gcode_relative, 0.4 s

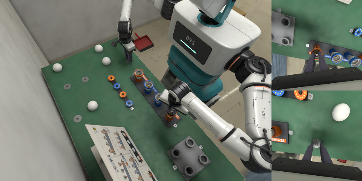R 247 -340 19, -11 -1 -99, 0 -100 1, 27. L 285 134 87, -18 -7 -98, 39 -92 0, 15. Base. Camera 639 329 848, -30 -44 -85, -84 54 1

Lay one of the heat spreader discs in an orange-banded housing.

T1 G91 G1 X0.0 Y0.0 Z0.0 A0.0 B0.0 C0.0 S0.5
T2 G91 G1 X0.0 Y0.0 Z0.0 A0.0 B0.0 C0.0 S30.3
